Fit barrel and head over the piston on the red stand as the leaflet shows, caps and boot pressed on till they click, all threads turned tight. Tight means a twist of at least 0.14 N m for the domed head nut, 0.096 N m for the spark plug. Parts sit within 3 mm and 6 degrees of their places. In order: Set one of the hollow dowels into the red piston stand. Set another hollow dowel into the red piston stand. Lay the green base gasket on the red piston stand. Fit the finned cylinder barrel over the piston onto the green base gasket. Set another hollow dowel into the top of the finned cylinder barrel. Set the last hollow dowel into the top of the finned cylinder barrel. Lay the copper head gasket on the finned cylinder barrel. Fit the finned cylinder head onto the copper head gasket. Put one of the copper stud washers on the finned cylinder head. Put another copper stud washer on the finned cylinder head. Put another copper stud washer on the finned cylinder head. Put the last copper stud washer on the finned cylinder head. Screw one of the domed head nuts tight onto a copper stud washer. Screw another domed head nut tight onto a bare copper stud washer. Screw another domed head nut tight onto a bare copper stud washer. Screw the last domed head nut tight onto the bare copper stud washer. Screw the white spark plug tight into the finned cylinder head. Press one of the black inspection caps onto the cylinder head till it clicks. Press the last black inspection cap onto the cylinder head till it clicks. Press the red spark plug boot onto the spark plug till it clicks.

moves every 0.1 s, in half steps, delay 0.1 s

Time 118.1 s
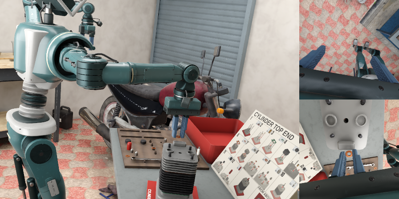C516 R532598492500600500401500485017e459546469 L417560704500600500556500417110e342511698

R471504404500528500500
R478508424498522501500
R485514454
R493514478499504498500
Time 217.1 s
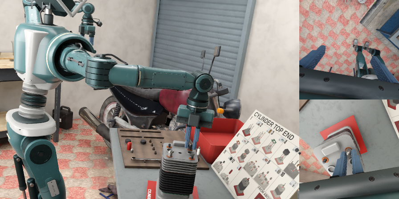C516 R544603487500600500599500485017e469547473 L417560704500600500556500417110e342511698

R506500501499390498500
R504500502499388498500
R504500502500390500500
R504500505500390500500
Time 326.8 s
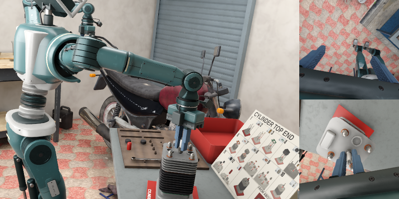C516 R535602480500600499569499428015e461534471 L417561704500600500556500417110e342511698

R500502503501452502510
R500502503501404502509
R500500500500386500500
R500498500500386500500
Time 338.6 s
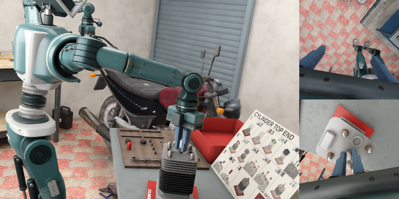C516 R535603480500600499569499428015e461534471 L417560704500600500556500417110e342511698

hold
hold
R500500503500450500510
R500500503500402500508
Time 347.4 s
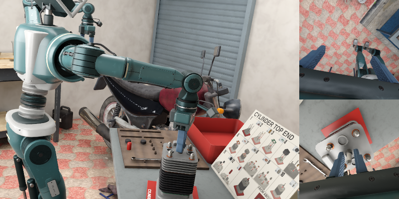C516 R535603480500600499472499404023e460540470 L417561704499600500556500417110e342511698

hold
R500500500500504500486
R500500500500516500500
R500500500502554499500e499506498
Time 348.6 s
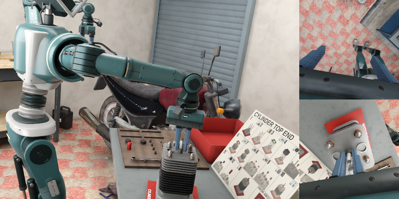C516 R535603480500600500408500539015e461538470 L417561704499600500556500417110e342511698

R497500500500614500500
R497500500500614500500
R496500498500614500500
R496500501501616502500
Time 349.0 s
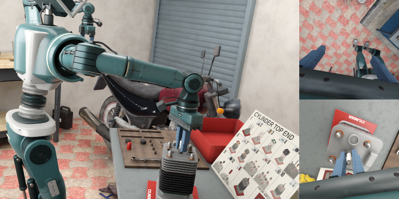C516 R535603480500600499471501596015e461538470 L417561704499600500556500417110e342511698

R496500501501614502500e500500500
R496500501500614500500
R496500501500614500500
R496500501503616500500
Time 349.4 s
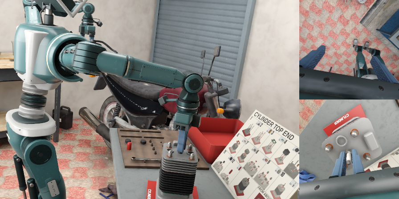C516 R535603480500600499544501590015e461537470 L417560704499600500556500417110e342511698

R495500504503616500500e500498500
R495500504501614502500
R497500502501614502500
R497500502500616500500
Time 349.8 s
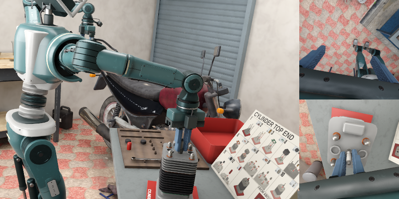C516 R535603480500600500599500514016e461536471 L417560704499600500556500417110e342511698

R500498500500476500504
hold
hold
hold
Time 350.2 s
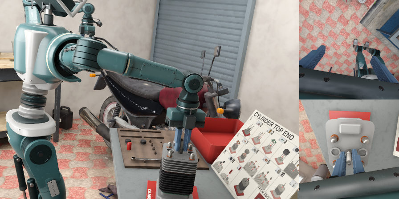C516 R535603480500600500597500524016e461535471 L417560704499600500556500417110e342511698

hold
R498500501500512500500
R500500503500522500500
R500500503500518500500
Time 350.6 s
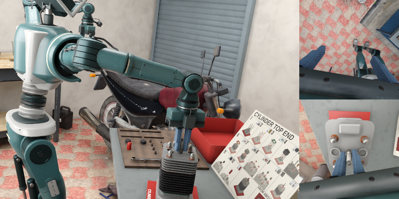C516 R535603480500600500599500517016e461535471 L417560704500600500556500417110e342511698

hold
hold
R498500501500502500519
hold
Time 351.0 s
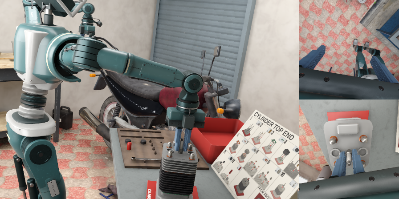C516 R535603480500600499599500514016e461535471 L417560704499600500556500417110e342511698

hold
hold
hold
hold
R500496500
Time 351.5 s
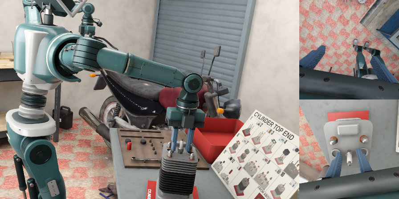C516 R535603480500600499599500514035e461535471 L417561704500600500556500417110e342511698

R500478500e496504498
R500458503500498500500e493502498
R497438512500488500500e493498498
R493432528500476500500
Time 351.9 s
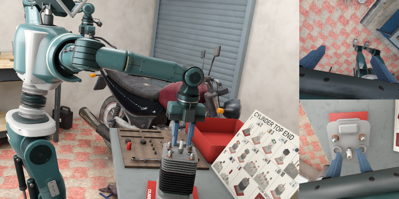C516 R535595481500600499598500517035e460535471 L417560704500600500556500417110e342511698

R488464554500460500500
R483504575500446500500
R483522577500434500500
R484526572500430500500
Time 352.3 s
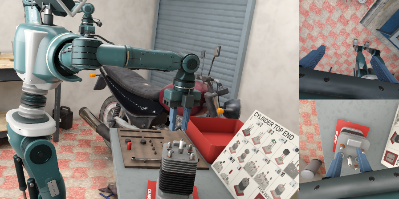C516 R532591493501600499588500547035e459534470 L417561704499600500556500417110e342511698

R483530575501428502500
R482532580500428503500
R481532581500428500500
R482534583500428500500
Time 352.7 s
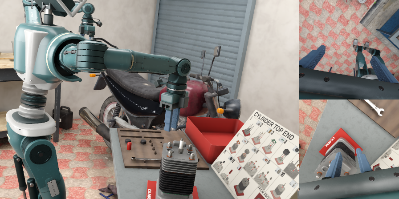C516 R528598510500600499550501587035e463536471 L417561704499600500556500417110e342511698

R481534581500430500500
R481534581500428500500
R482534580500428500500
R484534582501428502500
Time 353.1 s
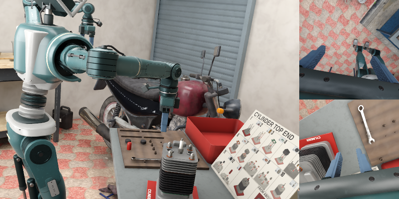C516 R523606530501600499490501599035e472543475 L417561704499600500556500417110e342511698

R482536583501428502500
R480538584500430500500
R480540584500428500500
R482542583500428500500
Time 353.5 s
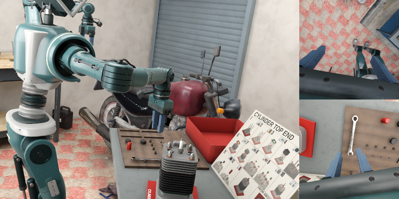C516 R518615549500600500439500579035e483553482 L417560704500600500556500417110e342511698

R481544581500430500500e549550549
R481544581500430500500
R482542583500428500500
R481546581498428501500
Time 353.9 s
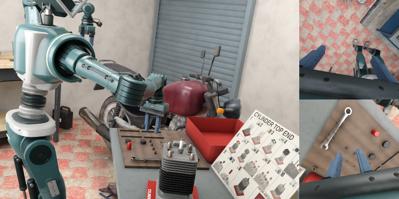C516 R514624567500600499407500536035e494565495 L417560704500600500556500417110e342511698

R481548581500428500500
R482548580500430500500
R485542571500434500500
R487536560500440500500
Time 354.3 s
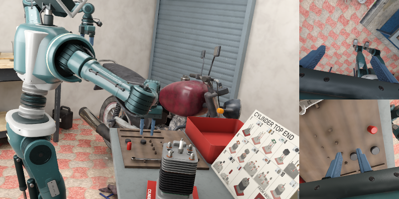C516 R510634583500600499401500489035e499573506 L417560704500600500556500417110e342511698

R490530540500462500500
R495522524
R498514511503498500500
hold
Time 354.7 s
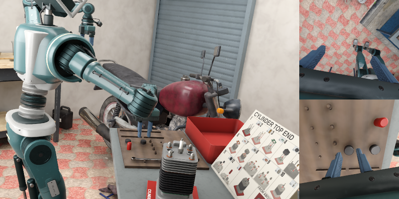C516 R508640591500600500406500466035e502579516 L417561704499600500556500417110e342511698

R500500500500500500500
hold
hold
R500514500
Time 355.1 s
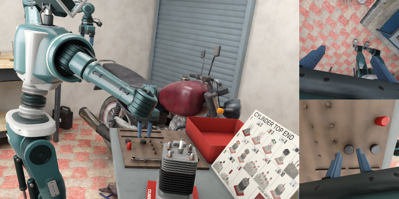C516 R508640591500600499406500466035e502579516 L417561704499600500556500417110e342511698

R500528500500502500500
R500530500
R502524499
R500514500
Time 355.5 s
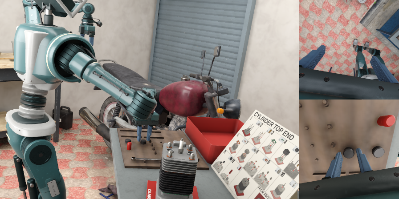C516 R508645591500600499406500467035e501581516 L417561704500600500556500417110e342511698

hold
R500500500
hold
R500500500500500500466
hold
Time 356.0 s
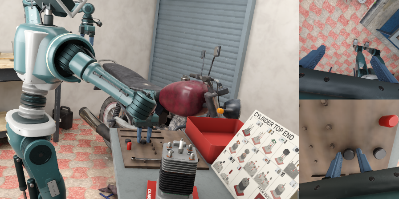C516 R508646591500600500406500467031e501581517 L417561704500600500556500417110e342511698

hold
hold
R499498498
R501482492
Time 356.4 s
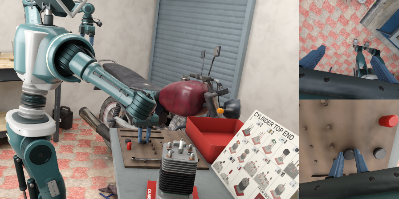C516 R508646591500600499406500467026e501581517 L417561704500600500556500417110e342511698

R507462480
R516448448500494500500
R525442417500490500500
R531442400501490502500
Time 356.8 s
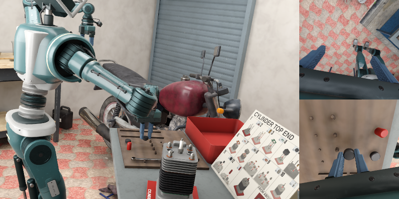C516 R511637583500600500407500464026e500576511 L417561704499600500556500417110e342511698

R531444395501488502500
R530446396498488501500
R531444395497490500500
R531444397500490500500
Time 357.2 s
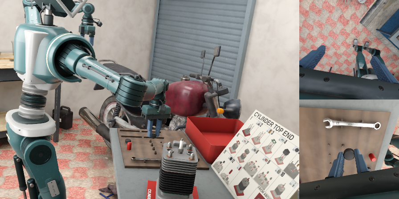C516 R519623557500600500410500456026e489559488 L417561704500600500556500417110e342511698

R531446397500488500500
R531446397500488500500
R531446395498490501500
R531444395498490501500
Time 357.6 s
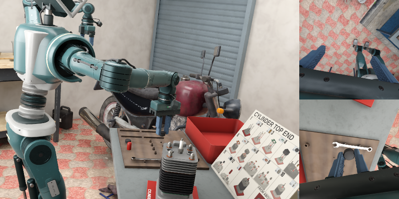C516 R526611534500600500414500448026e477547477 L417561704500600500556500417110e342511698

R531446397500488500500
R533446396500488500500
R531446395499490498500
R530446396499488498500e477492489
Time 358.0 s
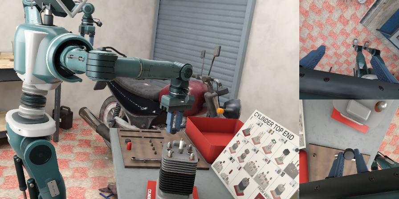C516 R532600514500600501418500442026e469542474 L417561704500600500556500417110e342511698

R531446395498488501500
R533452393498488501500
R531466397498490501500
R525510417499492498500
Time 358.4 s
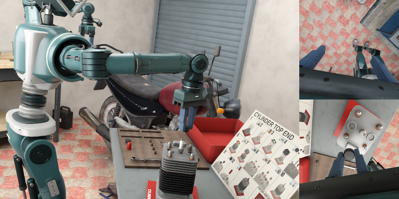C516 R540588488499600501424500435026e467541472 L417561704500600500556500417110e342511698

R519554441499494498500
R510560470497496500500
R504544492
R500522500
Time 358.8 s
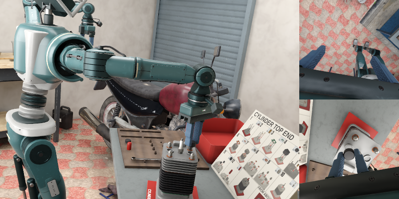C516 R543599480500600500426500432026e468541473 L417561704500600500556500417110e342511698

hold
hold
hold
R500506500
R502512499
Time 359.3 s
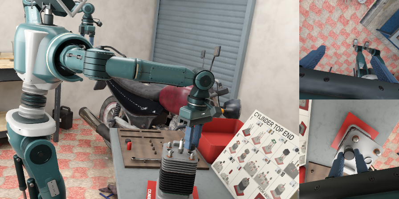C516 R543600480500600500426500432026e468541473 L417561704500600500556500417110e342511698

R502514499
R500514500
R500514500
R498516501
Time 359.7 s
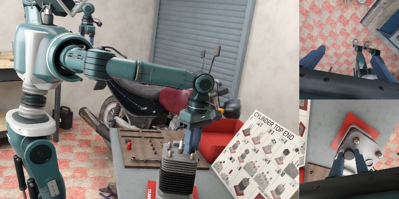C516 R543603480500600500426500432026e468541473 L417561704500600500556500417110e342511698

R500518500
R500522500
hold
hold
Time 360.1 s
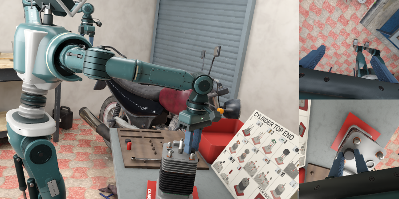C516 R543603480501600500426501433026e468541473 L416561704500600500556500417110e342511698

R498514501
R498508501
R497502500
R497496500
hold
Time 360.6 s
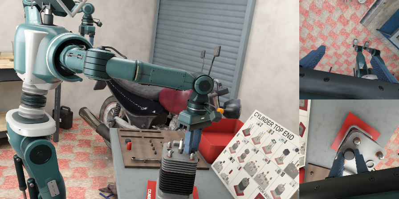C516 R543603480501600500426500433026e468541473 L417561704499600500556500417110e342511698

hold
hold
R498498501500500500500
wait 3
R500500500
hold
hold
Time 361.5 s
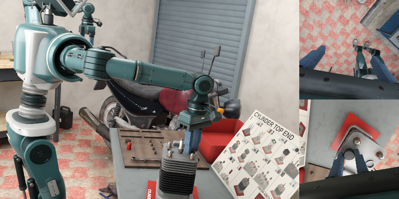C516 R543603480501600500426500432026e468541473 L417560704500600500556500417110e342511698

hold
R500500500500500500510
R500500500500500500507
hold
hold
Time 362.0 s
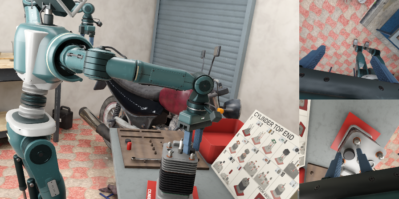C516 R543603480501600500426500432033e468541473 L417561704500600500556500417110e342511698

hold
R498484501
R498462501501500502500
R490444517501492502500
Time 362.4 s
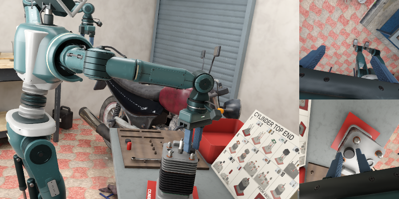C516 R543599480500600500426500432033e468541473 L417560704500600500556500417110e342511698

R477436547500482500500
R463458575498472501500
R448488608502462503500
R432510640505458506500
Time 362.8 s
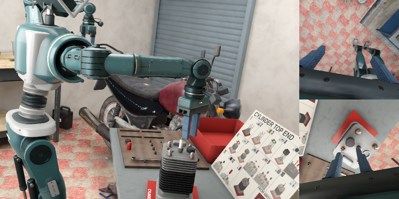C516 R538592490502600498442500418033e464538471 L418559702499600501556501417110e343511698

R434544636504460505500
R452554603502462503500e506510501
R456560595502462503500
R452552600504460502500
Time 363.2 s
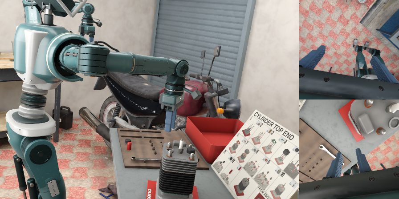C516 R525602516500600499470499405033e465540472 L417560703499600500556500417110e342511698

R451548606503460500500
R453552605501460502500
R453554602501460502500
R454550599500460500500
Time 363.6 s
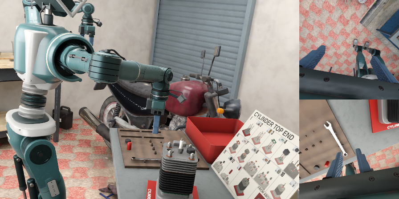C516 R515613539500600500500500400033e475546476 L417560704499600500556500417110e342511698

R452548600500460500500
R452550600500460500500
R454552599500460500500
R453550602501460502500e562568576
